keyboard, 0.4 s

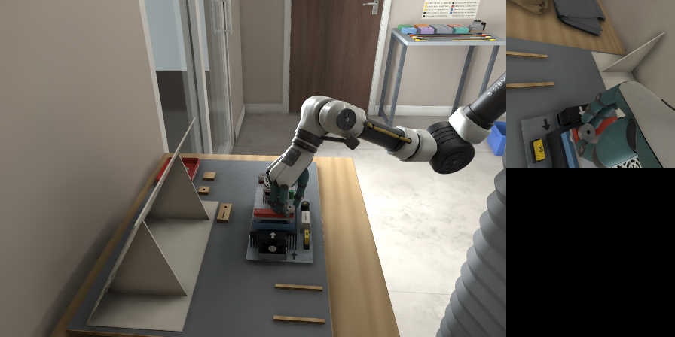R 71 513 673, 0 100 1, -76 0 -65, 22, tips 15 28 124, 23 65 125, 6 66 126, -10 41 58, -22 41 53. Base. Camera 1466, -1 52 85, 100 2 0

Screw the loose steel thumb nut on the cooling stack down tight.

> q34 index 0 1 0 ring 0 0 3 little 0 -1 2
